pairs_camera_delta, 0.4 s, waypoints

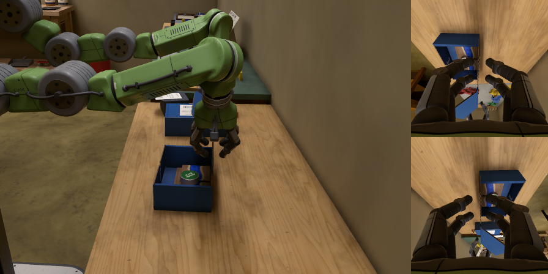R 21 24 887, -1 67 74, -100 -3 1, 24, tips 18 -20 146, 18 20 146, -18 20 146, -18 -20 146. L 29 -96 1152, -4 100 3, 100 4 -1, 20, tips 18 18 146, 18 -18 146, -18 -18 146, -18 20 146. Base. Camera 603, 4 -91 -42

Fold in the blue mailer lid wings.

R: position x=+0 y=+4 z=+4 rotation rx=+0.0 ry=+0.1 rz=-0.1 grip=-10 thumb thumb_x=+0 thumb_y=+6 thumb_z=+1 index index_x=+0 index_y=-6 index_z=+0 middle middle_x=+0 middle_y=-6 middle_z=+0 ring ring_x=+0 ring_y=+7 ring_z=+0 | L: position x=+0 y=+5 z=+0 rotation rx=-0.5 ry=+0.1 rz=-0.4 grip=-12 thumb thumb_x=+0 thumb_y=-7 thumb_z=+0 index index_x=+0 index_y=+7 index_z=+0 middle middle_x=+0 middle_y=+7 middle_z=+0 ring ring_x=+0 ring_y=-6 ring_z=+0 | base forward=+0 left=+0 turn_left=+0.0
